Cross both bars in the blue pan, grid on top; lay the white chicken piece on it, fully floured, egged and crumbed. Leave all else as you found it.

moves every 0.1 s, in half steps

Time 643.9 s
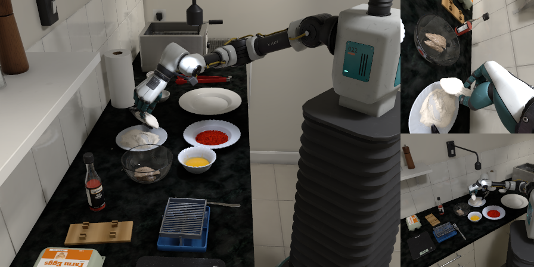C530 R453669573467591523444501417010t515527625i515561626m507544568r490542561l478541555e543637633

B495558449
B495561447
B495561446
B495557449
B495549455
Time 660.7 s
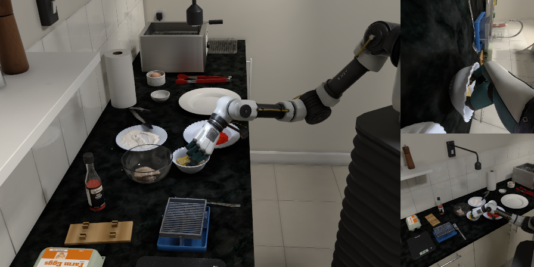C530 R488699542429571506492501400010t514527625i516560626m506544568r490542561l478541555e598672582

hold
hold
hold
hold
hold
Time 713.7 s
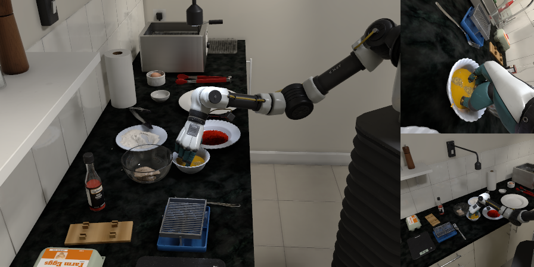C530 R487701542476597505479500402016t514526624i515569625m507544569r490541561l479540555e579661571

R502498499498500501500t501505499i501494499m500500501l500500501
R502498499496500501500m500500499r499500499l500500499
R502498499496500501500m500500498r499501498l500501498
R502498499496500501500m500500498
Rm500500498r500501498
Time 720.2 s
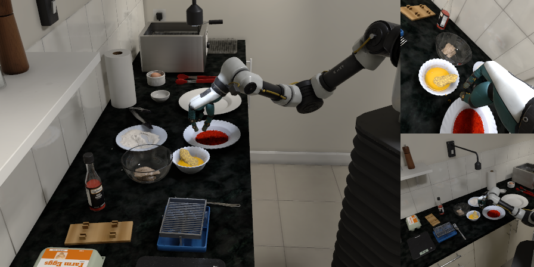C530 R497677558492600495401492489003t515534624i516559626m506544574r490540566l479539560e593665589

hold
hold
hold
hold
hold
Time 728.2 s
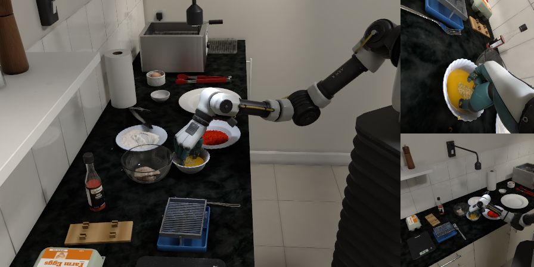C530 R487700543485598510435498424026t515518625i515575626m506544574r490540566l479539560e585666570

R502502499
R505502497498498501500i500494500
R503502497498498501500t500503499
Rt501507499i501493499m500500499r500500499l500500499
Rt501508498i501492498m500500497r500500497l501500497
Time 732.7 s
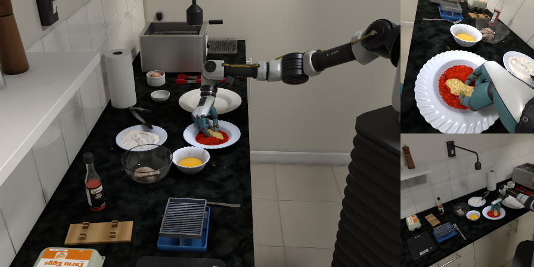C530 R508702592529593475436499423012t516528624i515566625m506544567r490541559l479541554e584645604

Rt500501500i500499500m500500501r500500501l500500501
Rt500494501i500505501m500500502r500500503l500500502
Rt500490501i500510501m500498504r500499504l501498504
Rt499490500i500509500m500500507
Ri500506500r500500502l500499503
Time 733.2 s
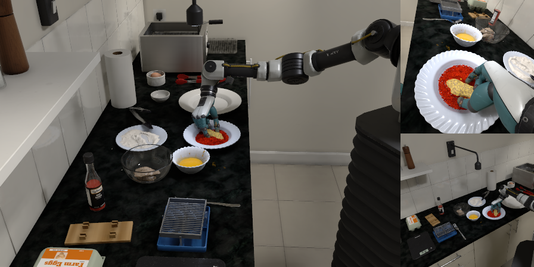C530 R508702592529593475436499423024t516519625i515575626m506542571r490540563l479539557e584645604

Rt499495500r500500502l500500502
Rr500500502
Rt499497500r500500502
hold
hold
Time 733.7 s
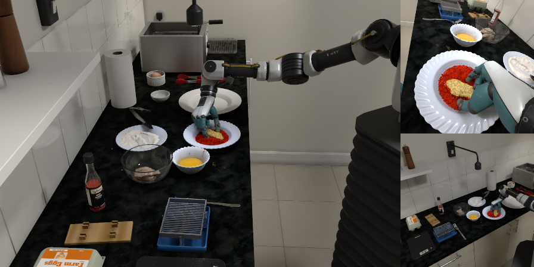C530 R508702592529593475436499423029t515516624i515578626m506543574r490540566l479539559e584645604

hold
hold
hold
hold
hold
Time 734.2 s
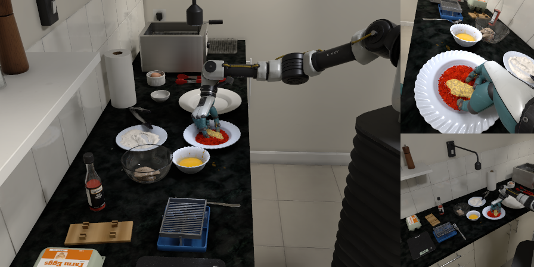C530 R508702592529593475436499423029t515516624i515578626m506543574r490540566l479539559e584645604

hold
Rt499498501
Rt498498501
hold
hold
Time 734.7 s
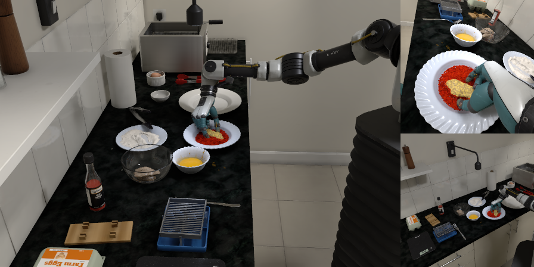C530 R508702592529593475436499423029t515517625i515578626m506543574r490540566l479539559e584645604

Rt498497500
hold
R501500502t499500500i500489500
R496502505497502497500t500504499i500496499m500500499
R496504505493502496500t499509499i500494499m500500497r500500497l500500498
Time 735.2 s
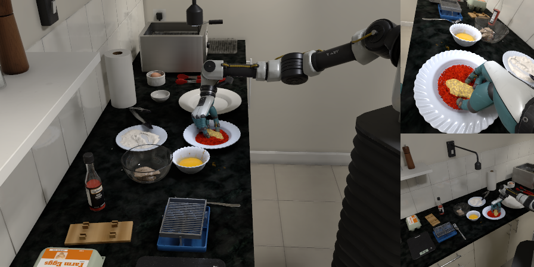C530 R507702593529592475436499424024t517518625i515571626m506543574r490540566l479539559e582644603

Rt498509499i500496499m500500497
R501502498496500499500m500500497r500500497l501500497
Rt497507499m500500497r500500497
Rt497508499i500498500m500500497l501501498
Ri500498500m500500497r499501498l500501498
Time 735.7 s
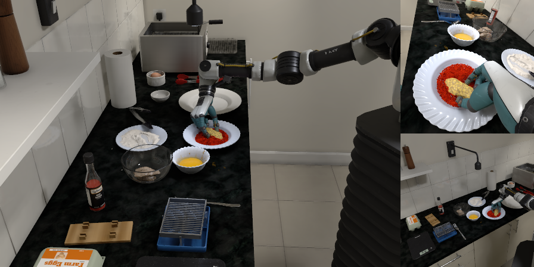C530 R507702594531591472435499424020t519521625i515568625m506544569r491540561l479539556e578642599

Ri500497500r499501498
Rt496509499m500501498l500501499
Rl500501499
Rt496510498i500497499
Ri500496499
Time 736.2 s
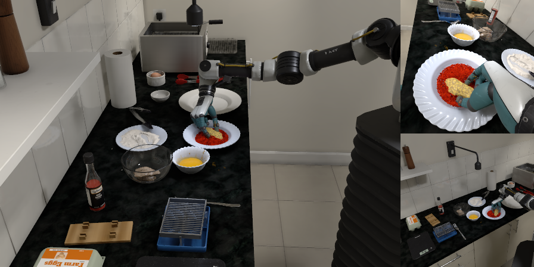C530 R507702594531591472435499424019t519521625i515567625m506544566r490541559l478541554e578642599

R502500492500500500500
R502500492502500499500
hold
R504498495
hold
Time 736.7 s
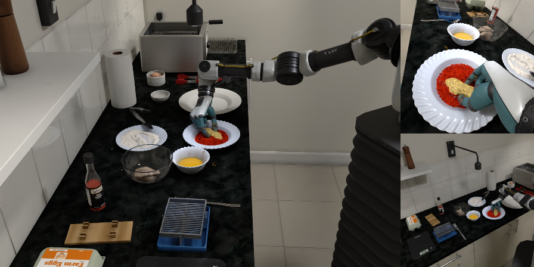C530 R507702594532591473435500424014t517526624i515566625m506544566r490541559l478541554e578642599

hold
hold
R506484495
R506470494498500499500
R504454493t500504500i501498500
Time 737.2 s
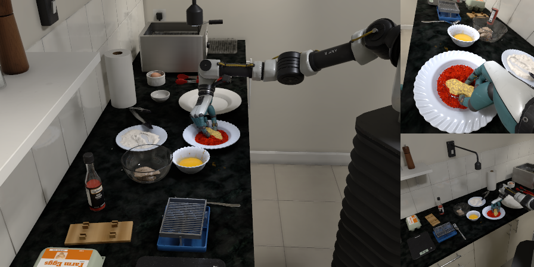C530 R507700593532591473435500424014t515527624i515567625m506544566r490541559l478541554e579642601

R504448493498500501500t500503500m500500501
R504450493504500507500l500499501
R502458492510500516500t500504499i500496499r500500501
R500472492518500522500m500499501
R498482491521502527500
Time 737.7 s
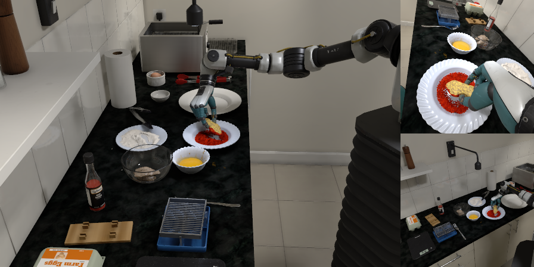C530 R506691592524595478435499424013t515527624i515567625m507544567r490541560l478540555e587641611

R498488491525502528500m500500501l501500500
R498490491525500528500t500505499i500496499
R497490491526500531500i501495499m500500499r500500499
R495492490526500531500m500500499l500500499
R495492490526500531500r500501499
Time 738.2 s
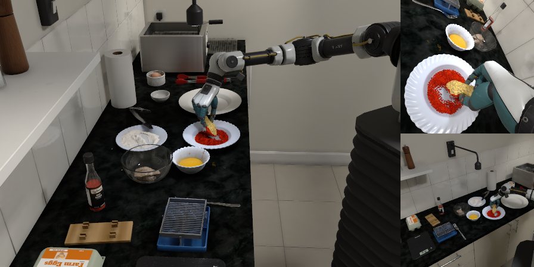C530 R504689591499600500435500424012t515528624i515567625m507544567r490541560l478540554e597634622

R497494491524500530500
R496494493524500530500
R497494491525500528500t500503500i500497500
R497494491523500526500r500500501
R497494491522500525500i500496499m500500501l501500501
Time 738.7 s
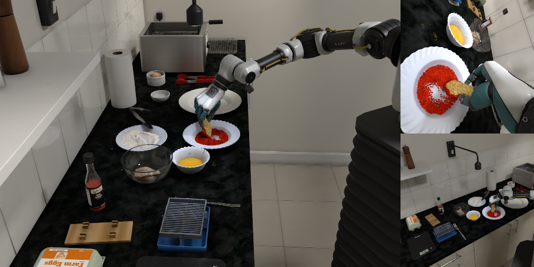C530 R502688590475595521435500424013t515528624i515568626m507544567r490542559l478540554e602629627

R496496493522500525500t500505499i500495499
R496496493522500525500
R496496493522500525500
R494496492522500525500r500499500
R494496492523500528500
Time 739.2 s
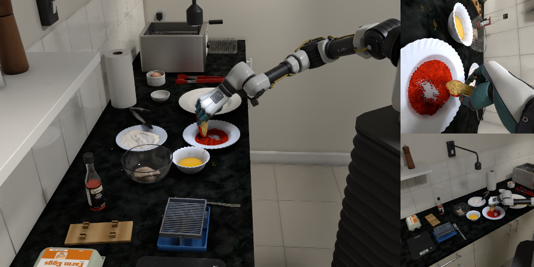C530 R499687589457582537435500424012t515528624i515567625m507544568r490542560l479540555e607640625

R494496492523500528500
R495496494522500525500
R495498494519500520500i501495499
R497498495513500512500t501505499i501494499
Rt501506499l500500499
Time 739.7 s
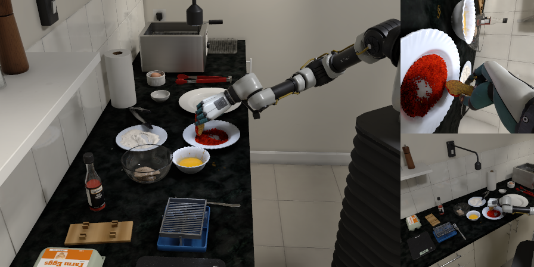C530 R497687589443566549435500424012t515528624i515567625m507544568r490541560l479540555e612654617

Rm500500499r500501499
hold
Rt500505499
Rt499504499i500496499m500500501l500500501
Rt499503499r500499501
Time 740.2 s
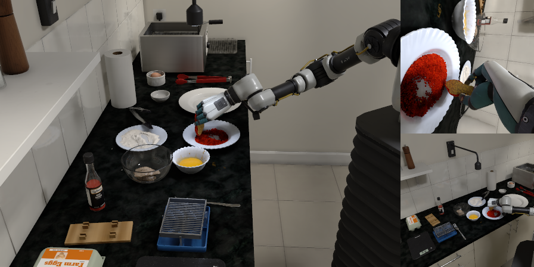C530 R497687589443565550435501424011t516529624i515566626m507544567r490542560l478540554e612654617

R501498498t500502499i500497499m500500502r500499502l500500502
Rt500502500m500500503r500499503
Rt500504499l501500502
Rt500507499i501494499m500500501l501500500
Ri501493499m500500499r500500498
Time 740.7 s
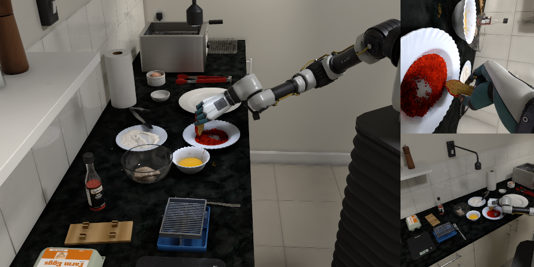C530 R497687589443565550435501424012t515529624i515567625m507543570r490541563l479540556e612654617

Rm500500498l500500498
Rm500500498r500501498
Rt500504499i500495499
Ri500496499
Rm499500501r500500501l500500501
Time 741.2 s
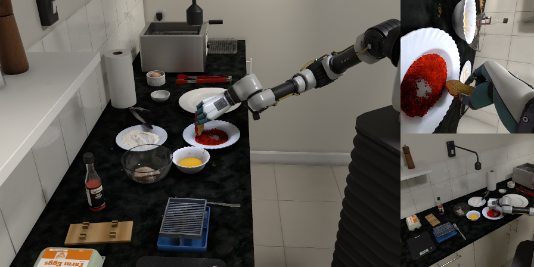C530 R497687589443565550435501424011t515529625i515566626m507543568r490541560l479540555e612654617

Rt500503499i501497499m499500502
Rr500499502l501500502
R500504500503500505500m500500502
R502514499506500508500m500500502r500500502
R508522494509500511500t500507499i500494499m500500501
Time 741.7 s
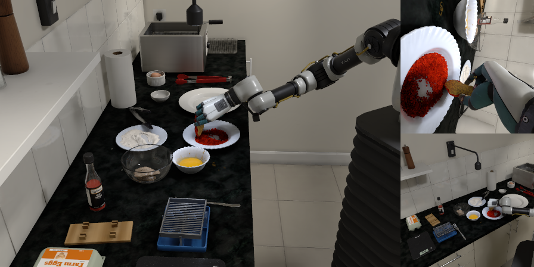C530 R497688589441563551435500424012t515528624i515567625m506543571r490541563l479540557e613657616

R514522488510500514500i500493499m500501498r500500499l500500499
R522520482509500511500m500500497r499500497l500500498
R525518478508500509500t500505499i501494499m500500498
R526516477t500504499i501495499
R525518478i500496499m500500501r500500501
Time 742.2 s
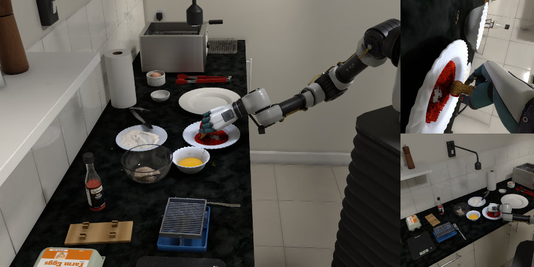C530 R502693585436554555435500424010t515529625i515566626m506543568r490541560l479540555e620665610

R523518480t500503499l500500501
R518516482i500497499m500500502r500500502l500500502
R512510489m500500502r500500502
Rt500503499m500500502
R501498496m500500502r500500501l501499501
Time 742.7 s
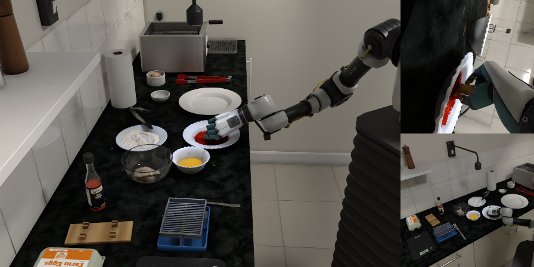C530 R506697582436554555435500424011t515529624i515567626m506543571r490541563l478540557e624669607

Rt500503500r500500501
hold
Rt500504499
hold
hold
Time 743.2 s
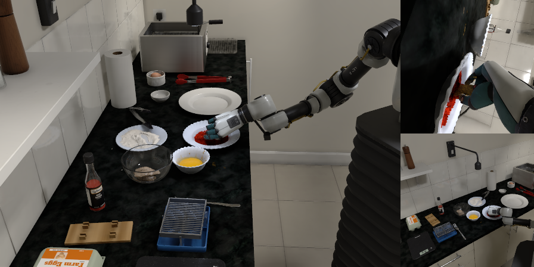C530 R506697582436554555435500424011t515528625i515567626m506543572r490540564l479539558e624669606

hold
Rt500503500
Rt500504499
Rt500502500i500498500l500500501
Rt500495500i500504500m500501502r500500501
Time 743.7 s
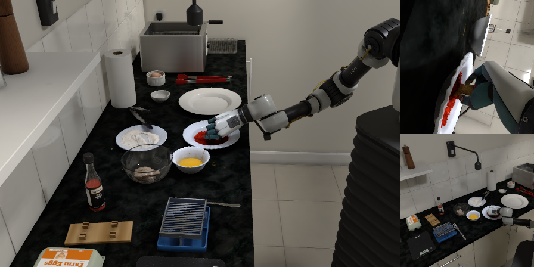C530 R506697582436554555435500424012t515528625i515567626m506543572r490541564l479539558e623669606

Rt500489500i500510500m500500502r500500502l500500502
Rt500488499i500510499m500500502
hold
Rt500496500
Rt500499500
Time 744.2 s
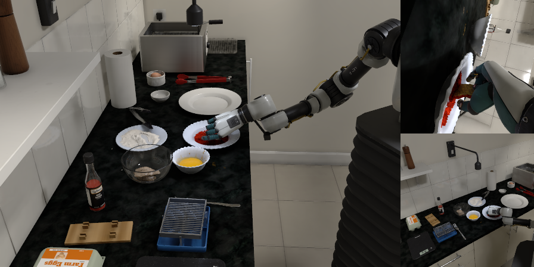C530 R506697582436554555435500424031t515515624i515578625m506543574r490540566l479539560e623669606

hold
R501496498
R501494498
R503490497
R503488497499500498500
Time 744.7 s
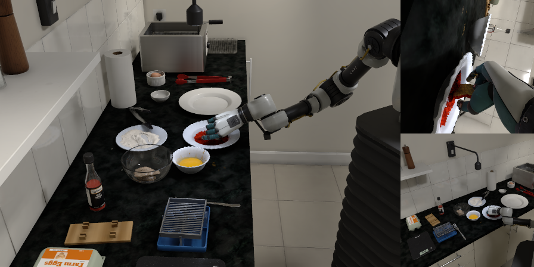C530 R506696582436554555435500424031t515515624i515579625m506543574r490540566l479539560e623669607

R503484497494500492500
R501480496488500486500
R501478496481500480500
R499480498477500472500
R498484499476500470500
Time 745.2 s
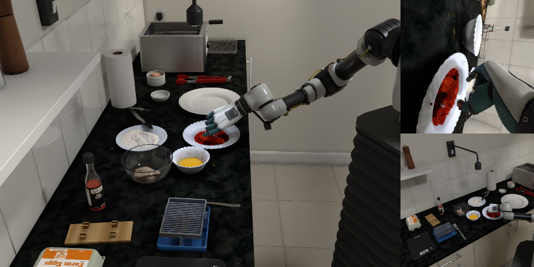C530 R506693581445569547435500424031t515515624i515579625m506543574r490540566l479539560e618660615

R498488499476500470500
R498490499474500469500
R498492499474500469500
R498492499475500472500
R498496499480500477500
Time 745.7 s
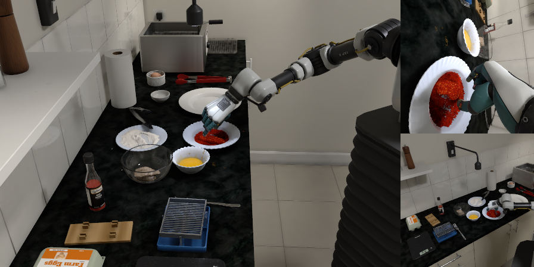C530 R507692581465589530435500424031t515515624i515579625m506543574r490540566l479539560e608643623

R498496499488500484500
R501496498494500492500
hold
hold
hold
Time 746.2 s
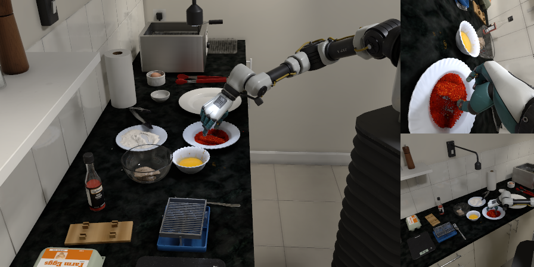C530 R507692581472593525435500424031t515515624i515579625m506543574r490540566l479539560e606640624

hold
hold
R501498498
hold
hold
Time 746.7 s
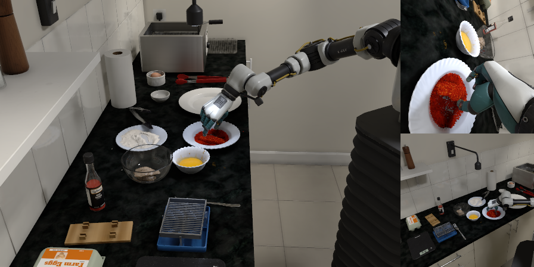C530 R507692581472593525435500424031t515515624i515579625m506543574r490540566l479539560e606640624

hold
hold
hold
hold
hold
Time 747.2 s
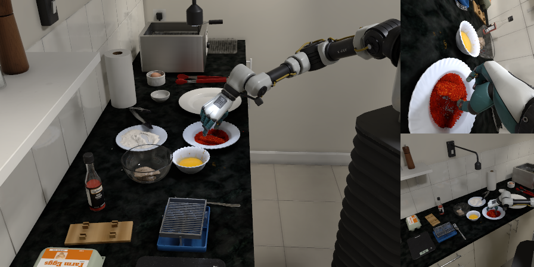C530 R507692581472593525435500424031t515515624i515579625m506543574r490540566l479539560e606640624

hold
hold
hold
hold
hold
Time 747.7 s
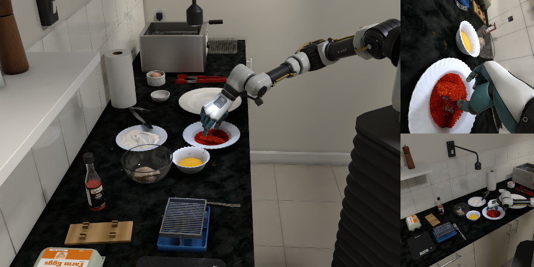C530 R507692581472593525435500424031t515515624i515579625m506543574r490540566l479539560e606640624

hold
hold
hold
hold
hold
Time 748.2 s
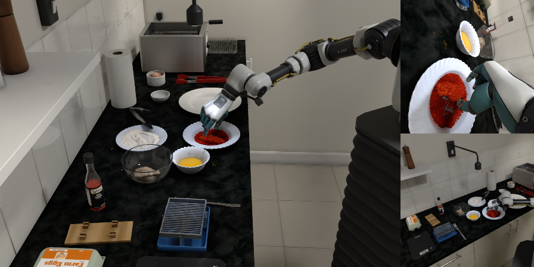C530 R507692581472593525435500424031t515515624i515579625m506543574r490540566l479539560e606640624

hold
hold
hold
hold
hold
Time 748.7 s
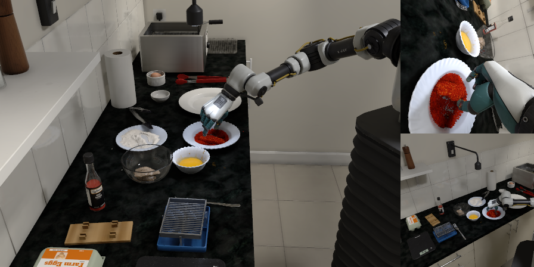C530 R507692581472593525435500424031t515515624i515579625m506543574r490540566l479539560e606640624

hold
hold
hold
hold
hold
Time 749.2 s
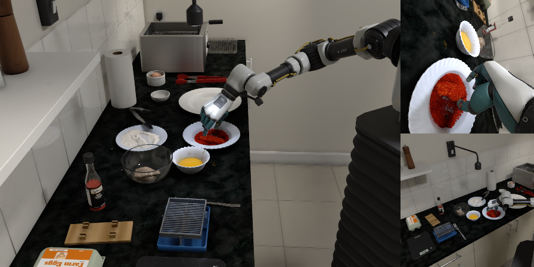C530 R507692581472593525435500424031t515515624i515579625m506543574r490540566l479539560e606640624

hold
hold
hold
hold
hold
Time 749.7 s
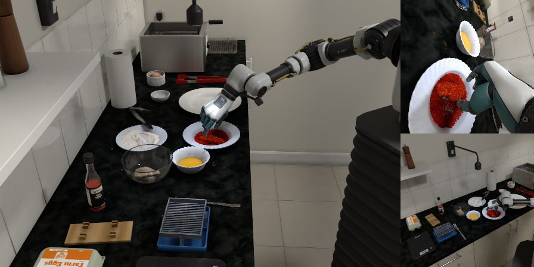C530 R507692581472593525435500424031t515515624i515579625m506543574r490540566l479539560e606640624

hold
hold
hold
hold
hold
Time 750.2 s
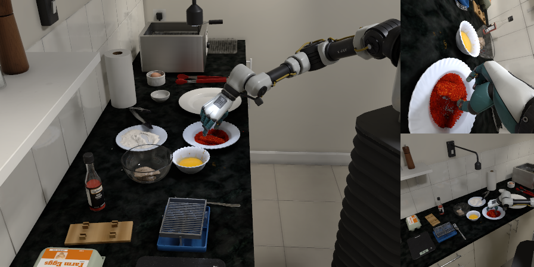C530 R507692581472593525435500424031t515515624i515579625m506543574r490540566l479539560e606640624

hold
hold
hold
hold
hold
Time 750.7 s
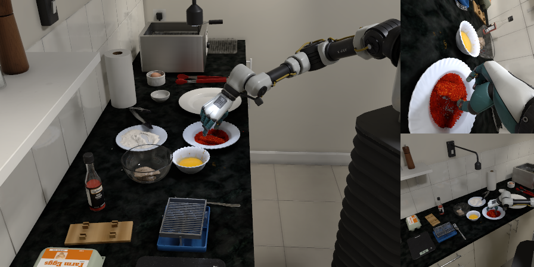C530 R507692581472593525435500424031t515515624i515579625m506543574r490540566l479539560e606640624

hold
hold
hold
hold
hold
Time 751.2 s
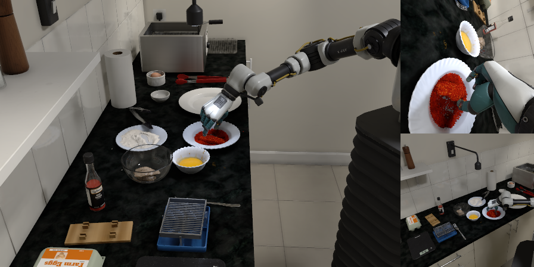C530 R507692581472593525435500424031t515515624i515579625m506543574r490540566l479539560e606640624

hold
hold
hold
hold
hold
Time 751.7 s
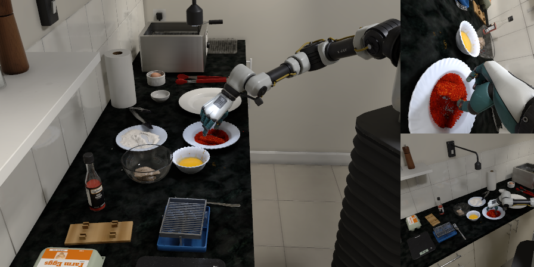C530 R507692581472593525435500424031t515515624i515579625m506543574r490540566l479539560e606640624

hold
R507502496501492502500t500502500i500498500
R514506496503482505500t501505500i501496500m500500499r500500499l500500499
R520510496505472506500t500501500i501500500m500501500r500500501l501500500
R523512494505466506500t500504500i500496500m500500499r500500499l500500499
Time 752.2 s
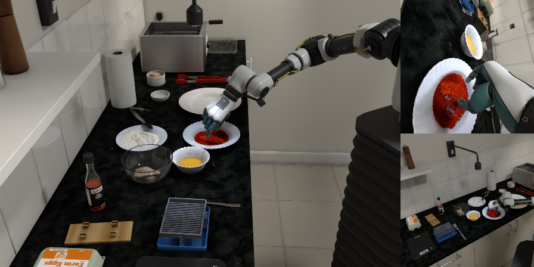C530 R508694581467591523443500418027t515518624i515576625m506543574r490540565l479539559e607635627

R523516494504468507500t500499500i500500501m500500501r500500501l500500501
R518518495502472507500
R511520499501482504500i500501500
R504522501l501500500
R500522500498496499500
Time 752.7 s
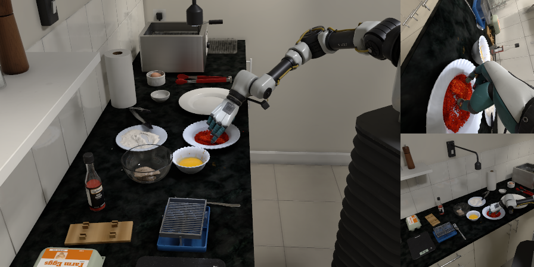C530 R511699580459589517461500408027t515517624i515576625m506543574r490540566l479539560e607630629

R500518500
R501508498
hold
hold
hold
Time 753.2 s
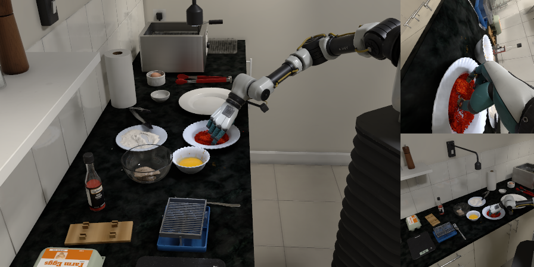C530 R511702581459590516462499408027t515517624i515576625m506543574r490540566l479539560e608635627

hold
hold
hold
hold
R501496498t500511500i500489500
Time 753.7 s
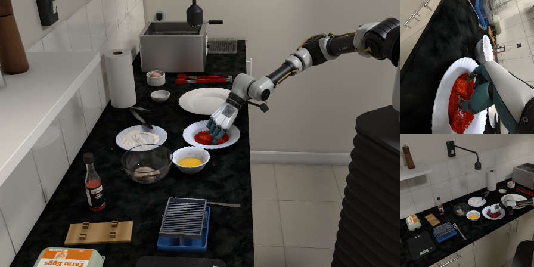C530 R511702581459590516462499408027t515517624i515576625m506543574r490540566l479539560e608635627

R501494498498500501500t500504500i500496500m500500499r500500499l500500499
Rt500503500i500497500m499500500
Rt500504500i500495500
Rt500504500i500495500
Rt500504500r500500501
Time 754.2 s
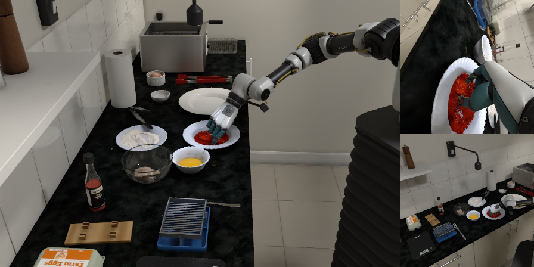C530 R511701581458590515462498408016t515524624i515568626m506543574r490540565l479539559e608634628

Ri500496499m501500500
Rt501506499i501492498m501500497r500500498l500500498
Rr500500497
Rm500500497r500500497l501500497
R501500496502500499500t500505499m500500497r500500497
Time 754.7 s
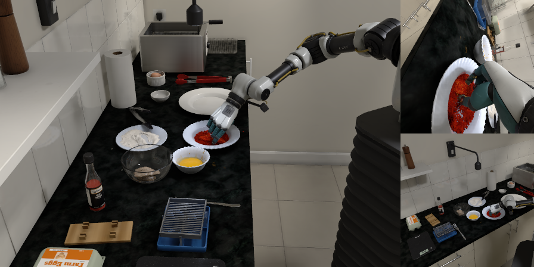C530 R511701581458590515462498408013t515526624i516565625m507543571r490540563l479539557e608634628

Rm500500497r500500497l500501498
R501500496502500499500t500505499m500500497l500501498
Rr500501498
Rm500501498l500501499
hold
